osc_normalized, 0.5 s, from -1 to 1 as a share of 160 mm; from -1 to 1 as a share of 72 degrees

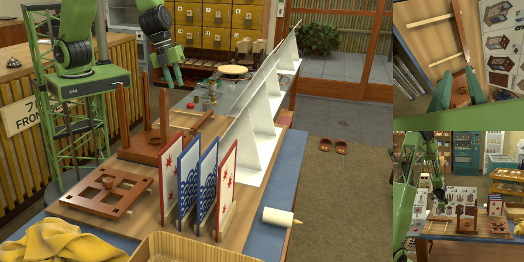R 672 156 176, 32 13 -94, 82 46 34, 29. Base. Camera 1645 -513 566, -71 56 -43, 61 79 1

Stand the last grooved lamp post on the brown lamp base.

[0.108, 0.422, -0.203, 0.375, 0.331, 0.081, 0.44, 0.000, 0.000, 0.000]
